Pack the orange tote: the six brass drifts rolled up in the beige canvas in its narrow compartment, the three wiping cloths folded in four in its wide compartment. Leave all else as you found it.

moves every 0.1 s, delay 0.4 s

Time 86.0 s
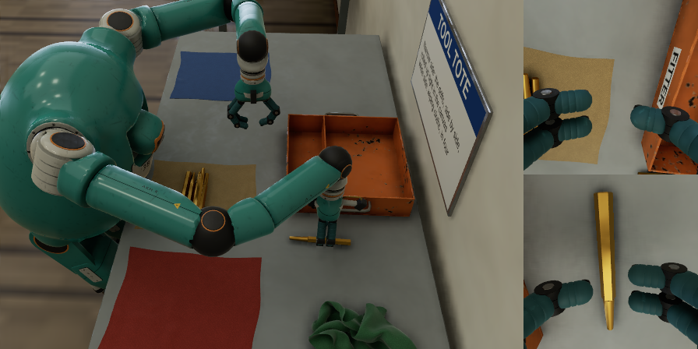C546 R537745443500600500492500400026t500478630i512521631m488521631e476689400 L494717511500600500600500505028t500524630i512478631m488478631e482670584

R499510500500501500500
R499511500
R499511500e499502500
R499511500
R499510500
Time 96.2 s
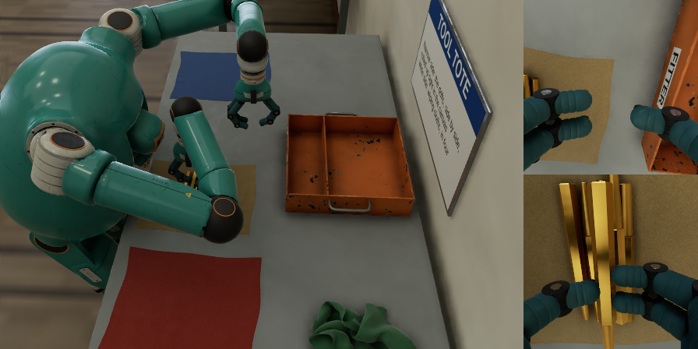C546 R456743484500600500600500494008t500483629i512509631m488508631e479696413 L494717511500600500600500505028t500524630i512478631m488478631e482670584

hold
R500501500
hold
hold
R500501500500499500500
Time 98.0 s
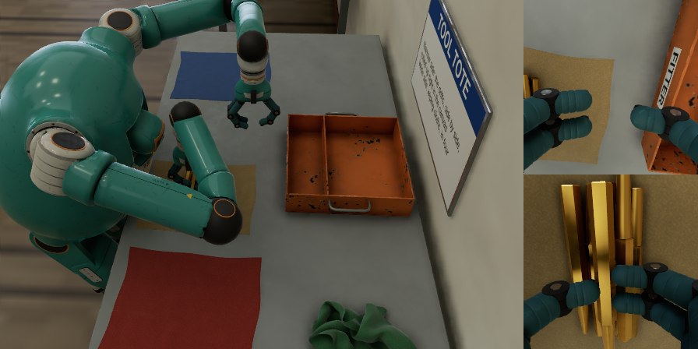C546 R455748485500600500600500497008t500483629i512509631m488508631e478699414 L494717511500600500600500505028t500524630i512478631m488478631e482670584

Rt500497500
hold
hold
Rt500501500
hold
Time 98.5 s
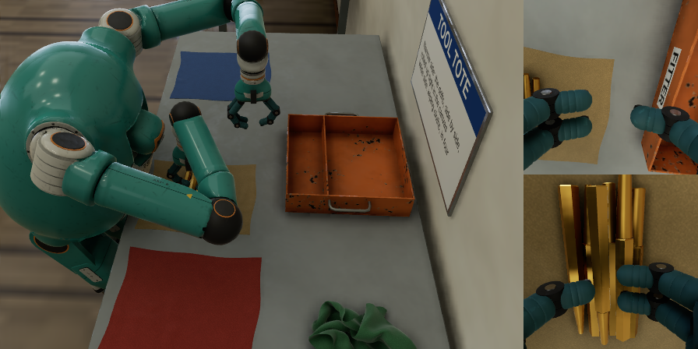C546 R455748485500600500600500497018t500478630i512514631m488514631e478699414 L494717511500600500600500505028t500524630i512478631m488478631e482670584

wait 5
R500495500
R500490500
R502484498500499500500e504485499
R504481496500497500500e506475496
R508483490500493500500e504470488
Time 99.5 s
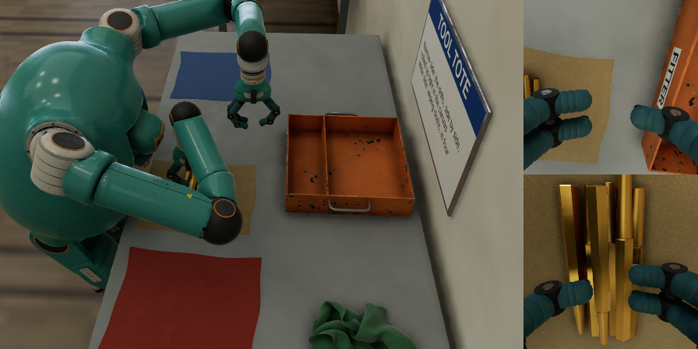C546 R455748485500600500600500497026t500478630i512521631m488521631e478699414 L494717511500600500600500505028t500524630i512478631m488478631e482670584

R513487484500490501500e499477479
R517491480500487501500
R520494478500485500500
R520496477500484500500
R520496477499484500500
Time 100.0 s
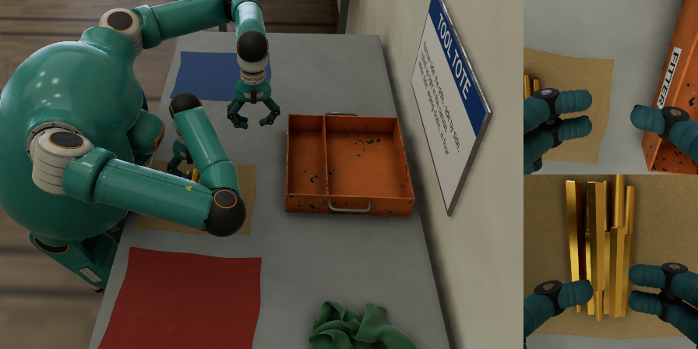C546 R457740483501600500600499502026t500478630i512521631m488521631e480689412 L494718511500600500600500505028t500524630i512478631m488478631e482670584

R519496478499485500500
R518497479500487500500
R516497482500488500500
R514497485500489500500
R511498488500491500500
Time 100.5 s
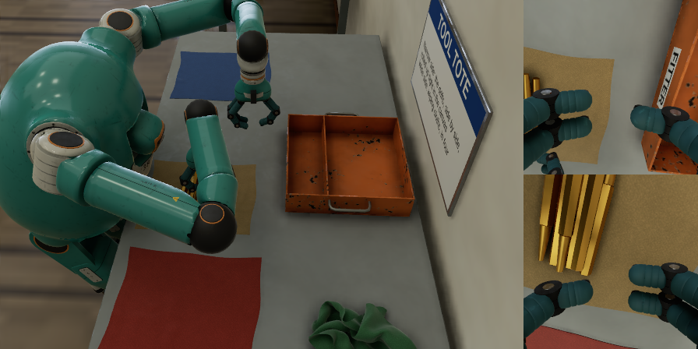C546 R467736471500600500596500529026t500478630i512521631m488521631e476683397 L494717511500600500600500505028t500524630i512478631m488478631e482670584

R509499490500493500500
R506499492500495500500
R504499494500497500500
hold
R501500500
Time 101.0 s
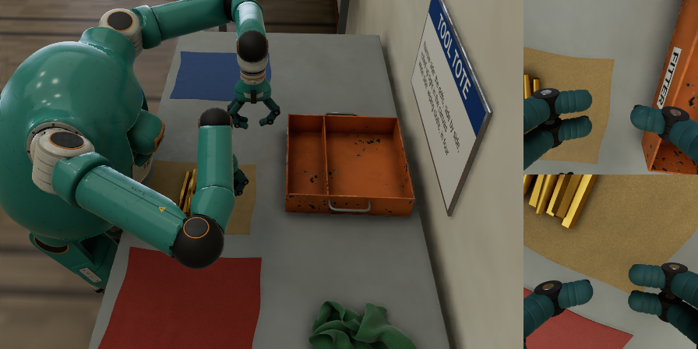C546 R475735462500600500588500548026t500478630i512521631m488521631e471680387 L494717511500600500600500505028t500524630i512478631m488478631e482670584

hold
hold
B499500500
B491500500
B476498501
B461496501
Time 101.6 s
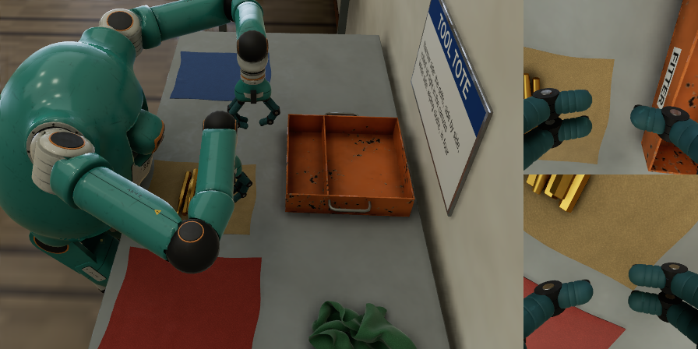C546 R477734459500600500585500553026t500478630i512521631m488521631e469680385 L494717511500600500600500505028t500524630i512478631m488478631e482670584

B450494501
B445494502
B447494502
B455495501
B468497501
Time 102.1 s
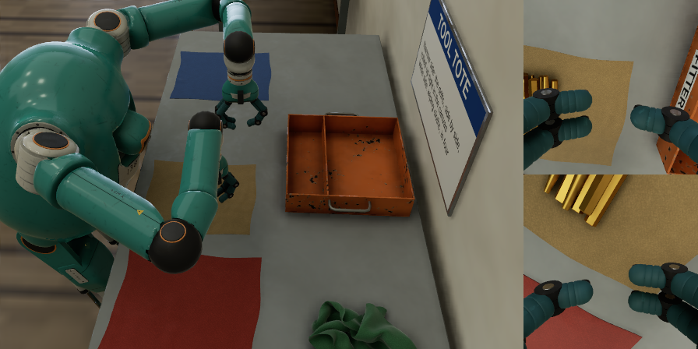C546 R466734459500600500584500554026t500478630i512521631m488521631e461680385 L483718511499600500600501505028t500524630i512478631m488478631e473670584

B484499501
hold
hold
hold
hold
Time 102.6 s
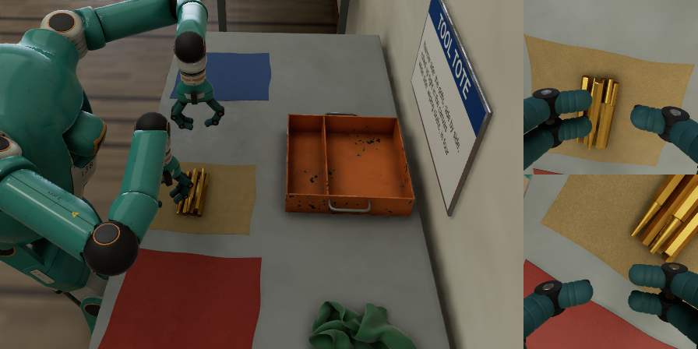C546 R441734458500600500584499554026t500478630i512521631m488521631e436680384 L458717510500600500600500506028t500524630i512478631m488478631e447670583

hold
hold
hold
hold
hold
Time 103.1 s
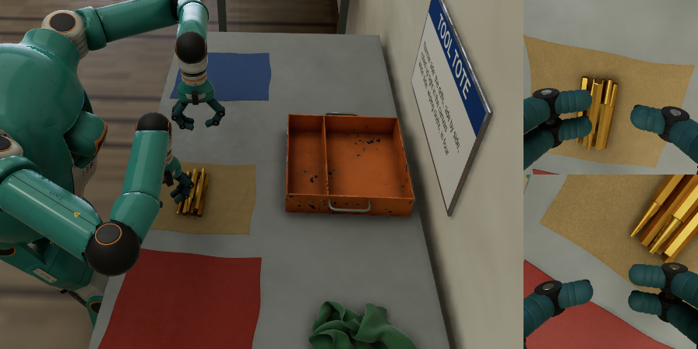C546 R443734458500600500584500554026t500478630i512521631m488521631e435680384 L459718510500600500600500506028t500524630i512478631m488478631e446670583

Rt500499501i500501501m500501501
Rt500492508i500508507m500509507
Rt500475516i500526516m500527516
Rt500458515i500540515m500540515
Rt500459507i500542507m500542507
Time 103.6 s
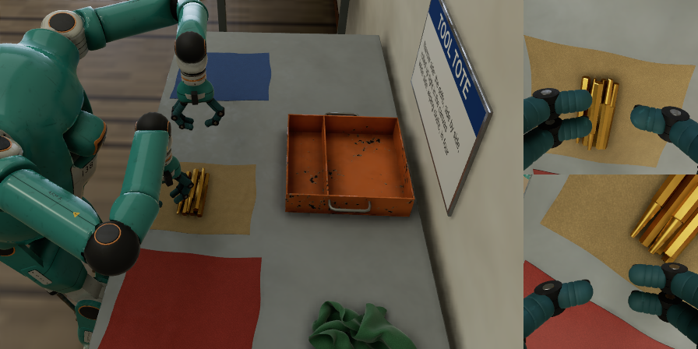C546 R442734458500600500584500554026t500478630i512521631m488521631e435680384 L459717510500600500600500506028t500524630i512478631m488478631e446670583

Rt500475501
Rt500486498i500514498m500514498
hold
hold
hold
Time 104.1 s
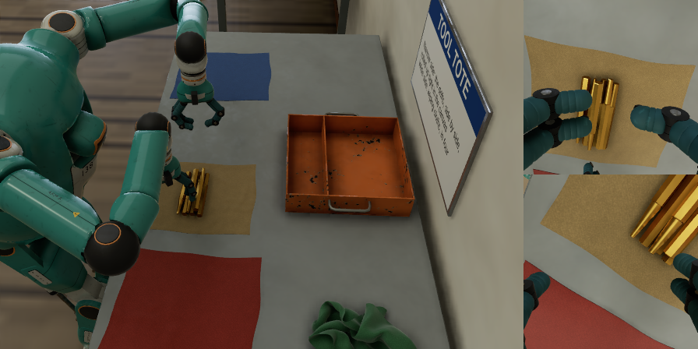C546 R442734458500600500584500554114t500434647i512565648m488565648e435680384 L459717510500600500600500506028t500524630i512478631m488478631e446670583

Lt500501501i500498501m500498501
Lt500511509i500489509m500489509
Lt500527516i500470516m500470516
Lt500540514i500456514m500456514
Lt500538506i500461506m500461506
hold
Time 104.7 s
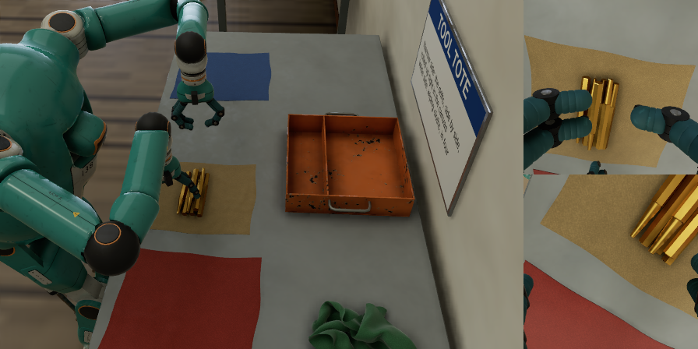C546 R442734458500600500584500554126t500425646i512574646m488574647e435680384 L459717510500600500600500506028t500524630i512478631m488478631e446670583

Lt500512498i500490498m500491498
Lt500505499m500497499
Li500498500
Rt500501500i500499500m500499500 Lt500499500i500501500m500501500
R500500500500498500500t500509500i500490500m500491500 Lt500488500i500510500m500509500
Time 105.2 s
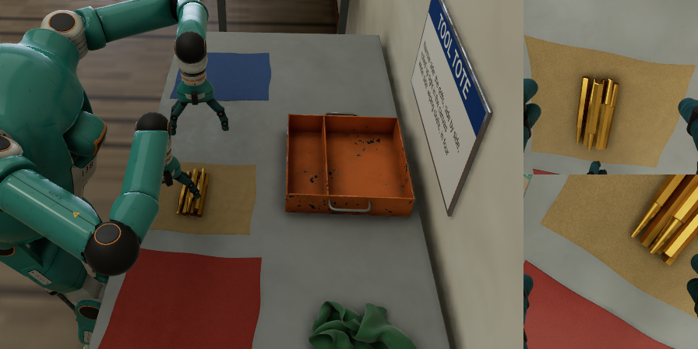C546 R442734458500600500584500554126t500425645i512574646m488574647e435680384 L459717510500600500600500506119t500567647i512432648m488431648e446670583

R499500500500495500500t500512500i500488500m500488500 L499501500t500488500i500512500m500512500
R498500500500491500500t500511500i500489500m500489500 L498502500t500489500i500511500m500511500
R498501501500486500500t500508500i500489500m500489500 L497503500t500493500i500511500m500511500
R498501501500482500500t500507500i500489500m500489500 L496503499500501500500t500494500i500512500m500511500
R497501501500481500500t500506500i500489500m500489500 L495504499t500495500i500511500m500511500
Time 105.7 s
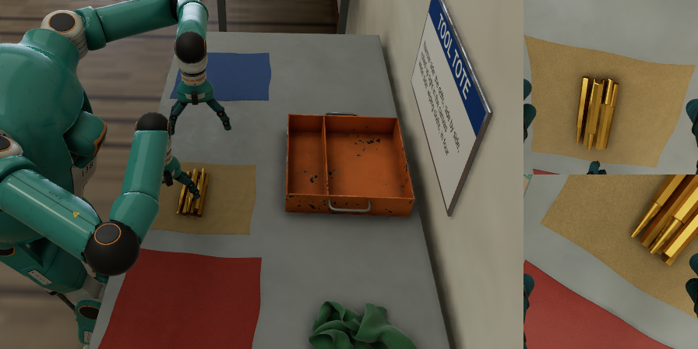C546 R442734458500600500584500555126t500427646i512570647m488571647e435680384 L459717510500600500600500506124t500571646i512430647m488430647e446670583

R497500500500481500500t500506500i500489500m500489500 L493505499t500495500i500511500m500511500
R497501500500481500500t500507500i500488500m500489500 L493505500t500493500i500512500m500511500
R498501501500481500500t500508500i500488500m500489500 L493506500500501500500t500492500i500512500m500511500
R497501501500481500500t500509500i500488500m500489500 L492507499t500491500i500512500m500512500
R497500501500481500500t500509500i500488500m500488500 L490507499500501500500t500491500i500512500m500512500
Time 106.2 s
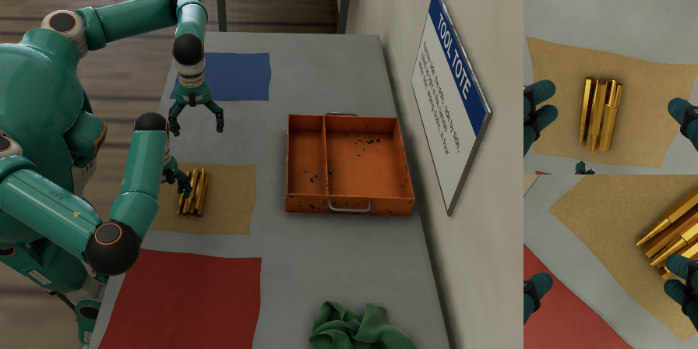C546 R441734459500600500566500575092t500443646i512552647m488552647e435680384 L457719510500600500600500505092t500557646i512448647m488448647e446671583

R497500500500481500500t500509500i500488500m500488500 L489508499500501500500t500491500i500512500m500512500
R497501501500481500500t500508500i500495500m500489500 L489509499500502500500t500492500i500505500m500505500
R497501501500481501500t500511500i500494500m500494500 L488509498t500489500i500506500m500506500
R498501501500481501500t500512500m500496500 L488509498500501500500t500488500
R498501500500481500500i500499500 L488510498500502500500t500495499i500502499m500502499
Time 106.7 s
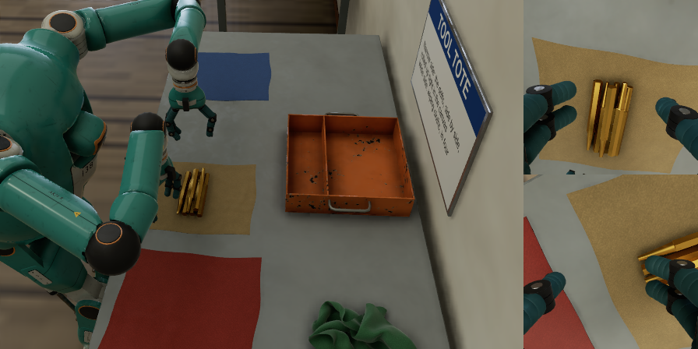C546 R440735459500600500536500593064t500454646i512534647m488536647e435680384 L453722510500600500600500504063t500546646i512466647m488465647e446673583

R497501500500481500500t500508498i500492498m500492498 L488510499t500491497i500508498m500509498
R497500501500481500500t500504500i500499500m500500499 L488509499500501500500t500495500i500501500m500501500
R497500501500481500500t500503500m500501500 L488509499500501500500t500490498i500506499m500506499
R498501501500481500500 L488510498500502500500t500482494i500512496m500513496
R498501500500481500500 L488510498t500501501i500497501m500498501
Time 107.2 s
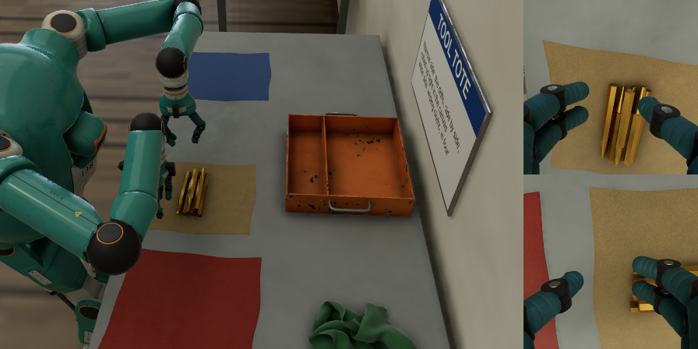C546 R438735459500600500501500600039t500469646i512526647m488525647e435680385 L447727509500600500600500501040t500531646i512474647m488474647e446676583

R497501500500481500500 L489509498499501500500
R497500501500481500500 L489508499m500491502
R497500501500481500500 L490508499500501500500t500504501
R497501501500481500500 L492509499i500499500
R497501500500481500500 L494509499500501501500
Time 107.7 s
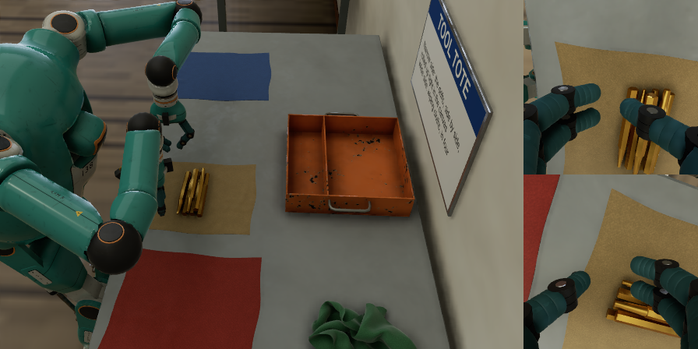C546 R437736460500600500469500595033t500474646i512524647m488524646e436681385 L441732508500600500600500498015t500516642i512484644m488484644e446679582

R497501501500481500500e501496500 L495509500
R497500501500481500500 L495509500500501500500
R497501501500481500500 L495508499
R497501501500481500500 L496507499
R497501501500481500500 L497507499
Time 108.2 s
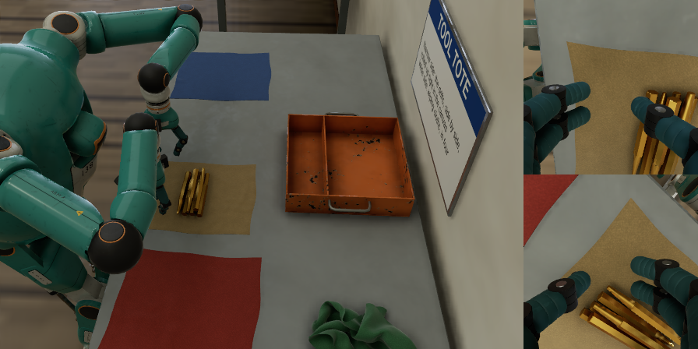C546 R435736460500600500438500578033t500474646i512525647m488524647e436681385 L436737507500600500600500497034t500526646i512475647m488475646e446683581

R497501502500481500500 L498507499
R497504504500481501500 L499507500
R496507507500481501500 L500507500
R495509509500482500500 L500506500
R495509509500482500500 L500505500
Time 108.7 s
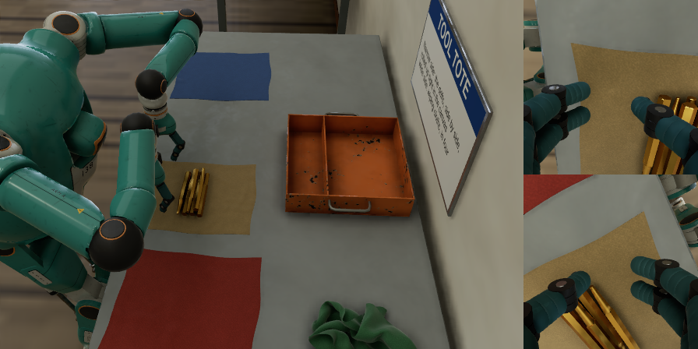C546 R434736460500600500412500548033t500474646i512525647m488524647e436680386 L433742507500600500600500496034t500526646i512475647m488475646e446686581

R495510508500485500500 L499504500
R497513506500489500500 L499503500
R498514504500493500500 L500503499
R499512501 L500503499
R499509500
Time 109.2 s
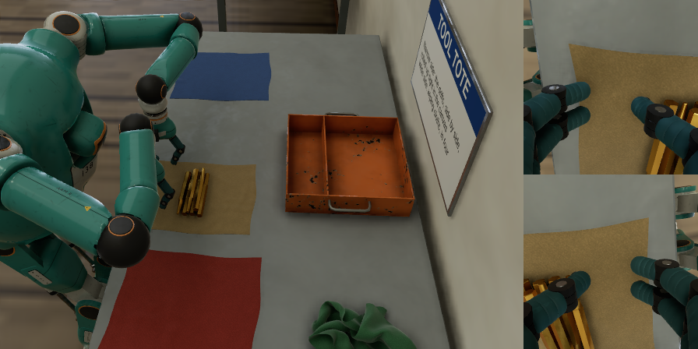C546 R432740464500600500402500519033t500474646i512525647m488524647e438682390 L433745507500600500600500496034t500526646i512475647m488475646e446688581

hold
hold
hold
R499503500 L500503500
R499506500 L500506500
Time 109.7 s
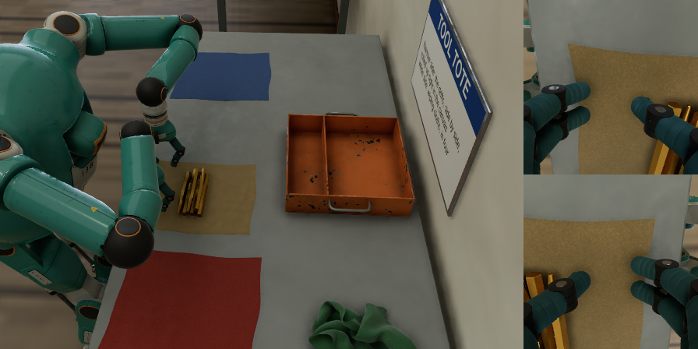C546 R430746466500600499400500504033t500474646i512525647m488524647e439687392 L433746507500600500600500496034t500526646i512475647m488475646e446689580

R499507500 L499509500
R499507500 L499509500
R498507500 L500508500
R499506500 L500507500
R500504500
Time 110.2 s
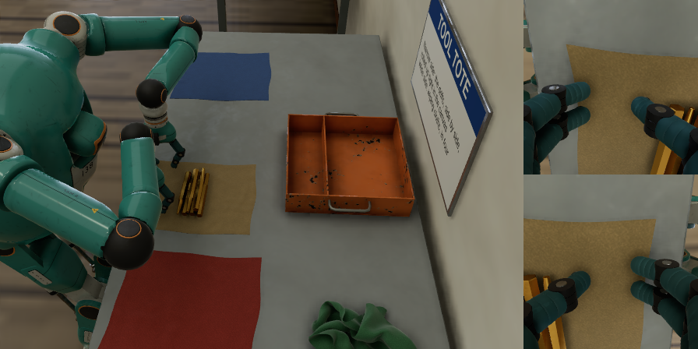C546 R430748466500600500400500504033t500474646i512525647m488524647e439688392 L433748507500600500600500496034t500526646i512475647m488475646e445690580

hold
hold
hold
R500501500 L500501500
R500503500 L500502500
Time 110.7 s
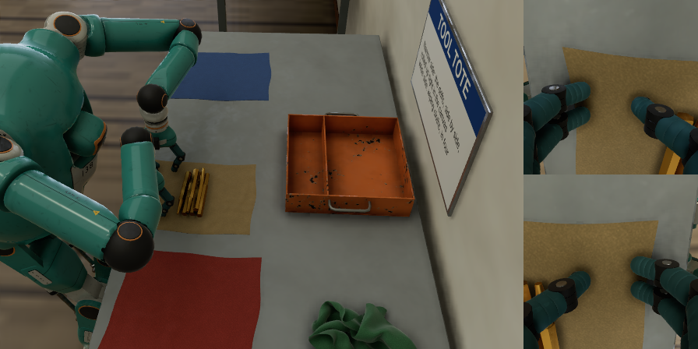C546 R430751466500600500400500504033t500474646i512525647m488524647e438690392 L432752507500600500600500496034t500526646i512475647m488475646e445693580

L500502500
Rm500501500
Rt500499500i500501500
hold
Rt500504500i500496500m500497500 Lt500496500i500504500m500503500
R501502500t500505500i500494500m500491500 L502502500t500495500i500510500m500510500
R503502500i500495500 L503502500t500495500i500505500
R504503500t500505500i500495500m500496500 L503502500t500495500i500504500m500504500
R503502499t500505500i500496500m500497500 L503502500t500495500i500503500m500503500
R503502499t500504500i500496500 L504502500t500498500i500500501m500499500
R503502500t500511496i500493498m500492498 Lt500489496i500508497m500509497e501496501
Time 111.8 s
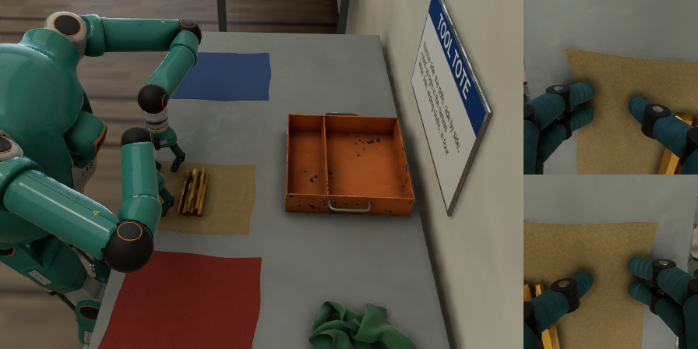C546 R430751466500600500400500504026t500477646i512521646m488520646e438690392 L433752507500600500600500496025t500523645i512481646m488480646e445693580

R502502500t500521490i500484494m500483494 L503502500t500479490i500517493m500518493
R502502500t500525486i500480491m500479491 Lt500475486i500521491m500521491
Rt500515493i500487495m500487495 Lt500485492i500513495m500514495
Rt500505499i500495499m500494498 Lt500493498i500506499m500508498
Rt500501501i500499500m500498500 Lt500498500i500501501m500504500
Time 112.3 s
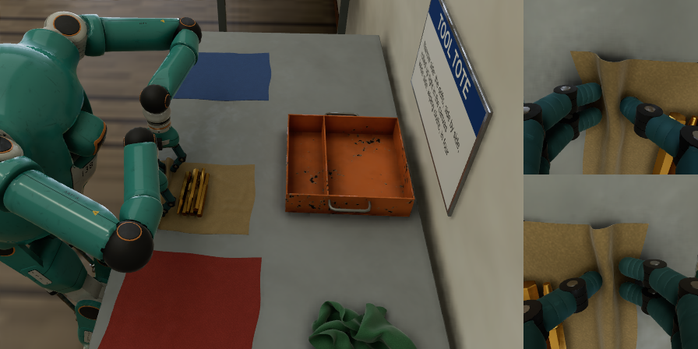C546 R432751466500600500400500504008t500487643i512513645m488512645e438690392 L434752507500600500600500496009t500513643i512487645m488488645e445692581

Rt500498502i500500501m500499501 Lt500500501i500499501m500502500
Rt500497503i500501501m500500501 Lt500501501i500499501m500501500
Rt500496503i500502501m500501501 Lt500502502i500498502m500500501
Ri500501501 Lt500503502m500499501
Rt500498501i500501501m500501501 Li500498501
Rt500497501i500501501m500502501 Lt500502501i500498501m500499501
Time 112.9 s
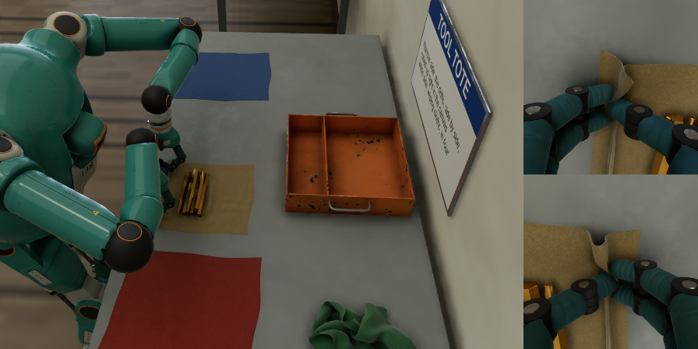C546 R432752466500600500400500504000t500495641i512507644m488506644e438690392 L435752507500600500600500496000t500507642i512494644m488494644e445691581

Ri500502501 Lt500502501
Rt500504499i500497499m500497499 Lt500496498i500502499m500503499
Rt500514494i500489496m500490496 Lt500486493i500510496m500511495
Rt500523487i500482491m500482491 Lt500477486i500518491m500518490
Rt500523485i500481490m500480490 Lt500477486i500518491m500519490
Rt500523485
Lm500519490
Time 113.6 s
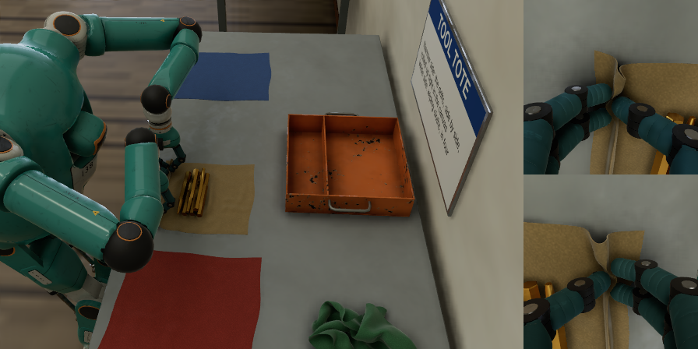C546 R432752466500600500400500504000t500491644i512508645m488507645e438690392 L435752507500600500600500496000t500510644i512493645m488494645e445691581

R500499499 L501498501
R501496499 L501495501
R502493500 L502493500
R504491500500500501500 L503491500
R506490500 L505490500500500501500t500477486
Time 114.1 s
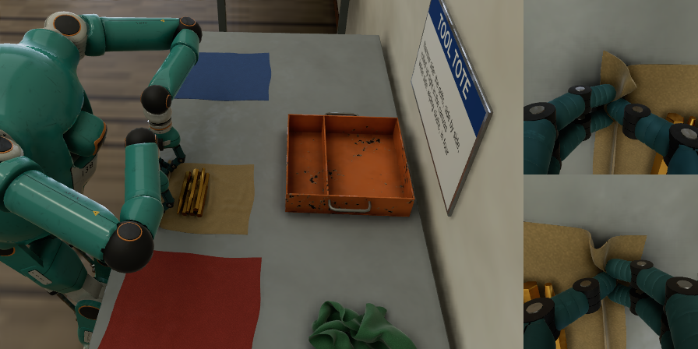C546 R432752466500600500400500504000t500496642i512504644m488504644e438690392 L435752507500600500600500496000t500506642i512496644m488495645e445691581

R507490499501500502500 L506490500500500502500
R507491499501500503500 L506491500500500503500
R508492499500500504500 L507491500501500504500
R509493500499500504500 L509492500501500505500
R510494500500500505500 L510493500500500505500i500518490m500520489
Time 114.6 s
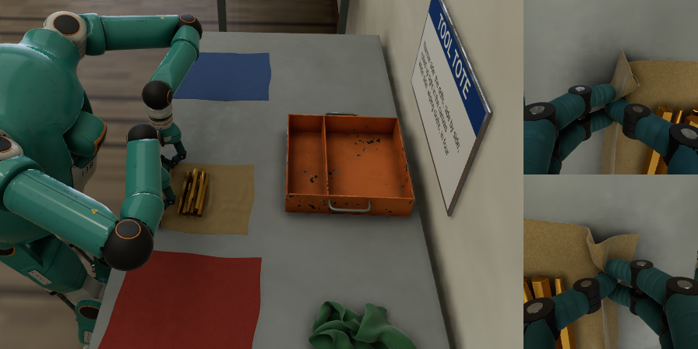C546 R434748466499600500400499504000t500496642i512504644m488504644e439687392 L436748507500600500600500496000t500506642i512496644m488495645e445689581

R511494500500500505500 L510494500500500505500
R511495499500500506500 L510495499500500506500
R511496499500500507500 L511496499500500507500
R512497499501500507500 L512497500501500507500
R512497500501500507500 L512497500501500507500
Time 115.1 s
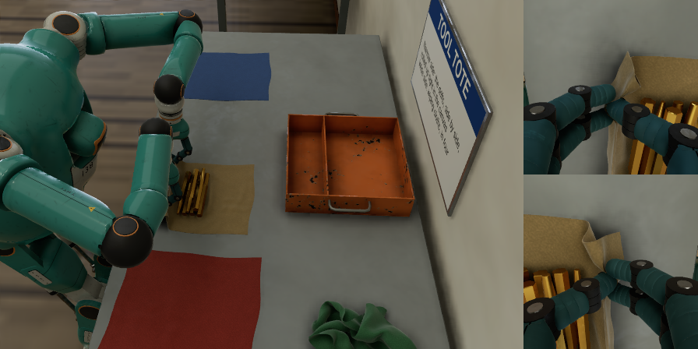C546 R438744466492600500400492504000t500496642i512504644m488504644e439685391 L440744507492600500600508496000t500505642i512496644m488495645e446686581

R512499499500500508500 L512498499500500508500
R512500499500500508500 L512500499500500507500
R512500500500500507500 L512501500500500507500
R512501500500500506500 L512502500500500507500
R512502500500500506500 L512502500500500506500
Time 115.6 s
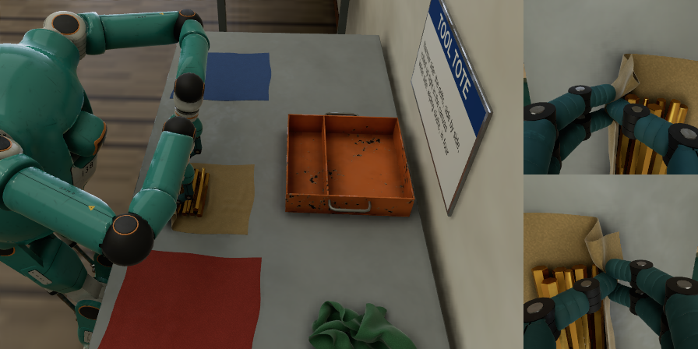C546 R444741465480598501402480504000t500496642i512504644m488504644e439684392 L446741506480598501598520496000t500505642i512496644m488495645e447685579

R510503499500500506500 L510503500501500505500
R508503499500500505500 L508502500501500504500
R506502500 L505501499500500503500
L503500500
hold
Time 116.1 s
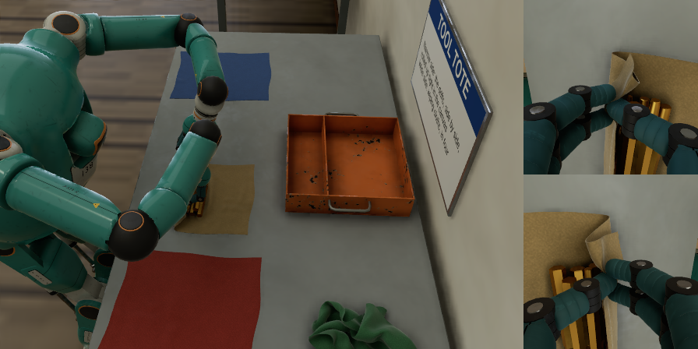C546 R450741465467594501406467504000t500496642i512504644m488504644e441686396 L452742506467594501594533496000t500505642i512496644m488495645e448687576

hold
R500500499
hold
hold
L500500500
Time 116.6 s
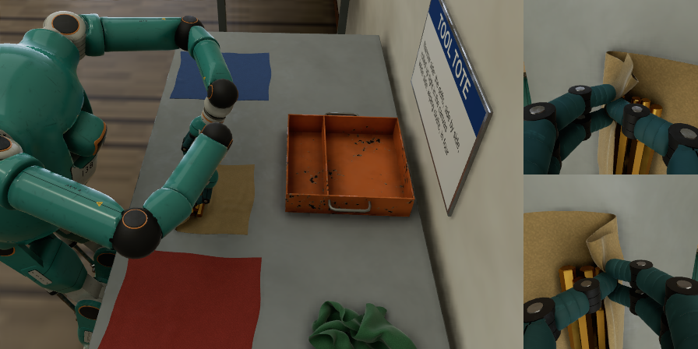C546 R452742465463593501407463504000t500496642i512504644m488504644e441686397 L454742506462593501593538496000t500505642i512496644m488495645e448688574

hold
hold
hold
hold
hold
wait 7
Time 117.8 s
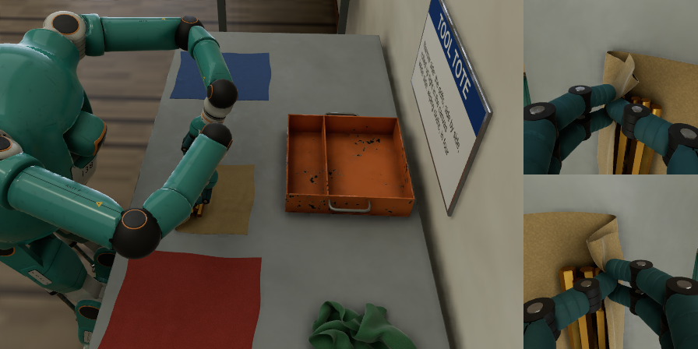C546 R452742465463593501407463504000t500496642i512504644m488504645e441686397 L454742506463593501593537496000t500505642i512496644m488495645e448688574

R503499500500500502500 L503500500500500501500
R505499500500500503500 L505499500500500502500
R507499500500500503500 L507498500500500503500
R507499500500500503500 L507498500500500504500
R507499500501500504500 L507499500500500504500
R507499499501500504500e502497505 L507500500501500503500
R507500499500500503500 L507500499501500503500
R507500500500500502500 L507500499500500503500
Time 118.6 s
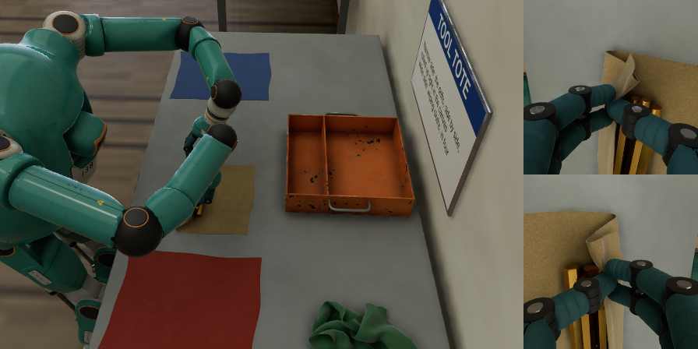C546 R454742465460592501408460504000t500496642i512504644m488504644e442687399 L456742506460592501592540496000t500505642i512496644m488495645e449688573

R507501500500500503500 L507502500500500503500
R507501500500500503500i500483491 L507502500500500503500
R506502499500500503500 L506501500500500503500
R505502499 L506501500e502495495
R503501500500500501500 L503501500500500501500e502494497
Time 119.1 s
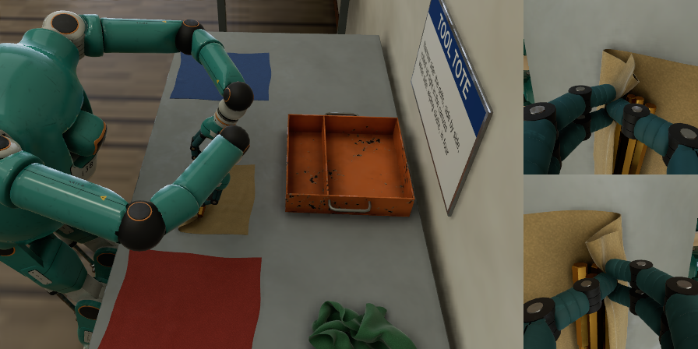C546 R458742465454589502411454503000t500496642i512504644m488504645e443686402 L459741505454589502589546496000t500505642i512496644m488495645e450688569

L501500500
hold
hold
hold
hold
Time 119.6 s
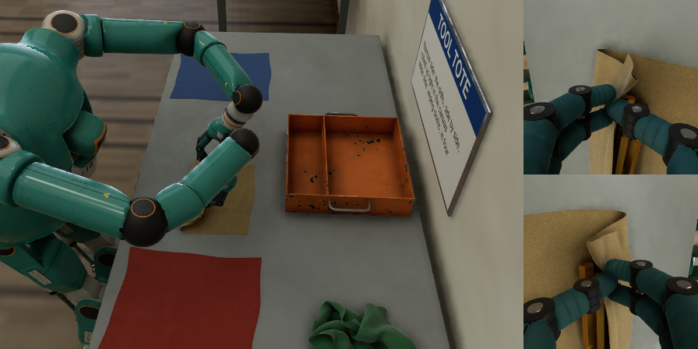C546 R460742465451587502413451503000t500496642i512504644m488504644e444687404 L462742505450587502587550496000t500505642i512496644m488495645e451687567

hold
hold
hold
hold
hold
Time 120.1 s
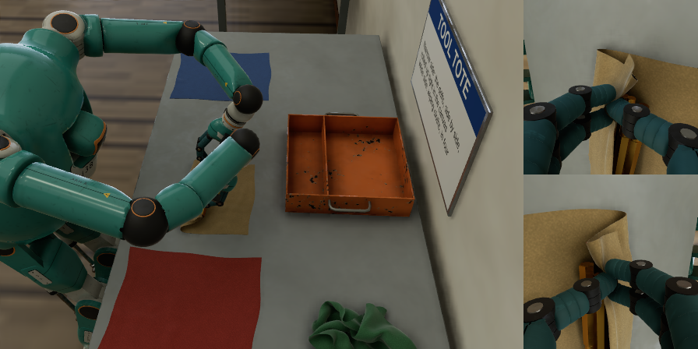C546 R460742465450587502413450503000t500496642i512504644m488504644e444687405 L462742505450587502587550496000t500505642i512496644m488495645e451687567

hold
hold
hold
hold
hold
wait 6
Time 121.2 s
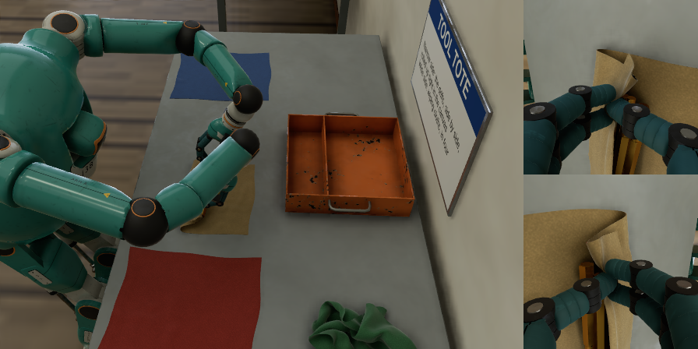C546 R460742465450587502413450503000t500496642i512504644m488504644e444687405 L462742505450587502587550496000t500505642i512496644m488495645e451687567

hold
hold
hold
hold
hold
